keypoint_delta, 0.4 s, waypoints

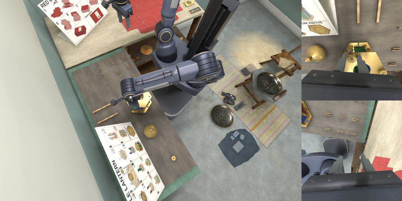R -119 604 680, 0 100 0, -71 0 71, 52. L -64 762 245, 0 100 0, -38 0 93, 31. Base. Camera 908, 5 94 33, 100 -5 0

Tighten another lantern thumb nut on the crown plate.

L500500500510500471489500529 B500500500
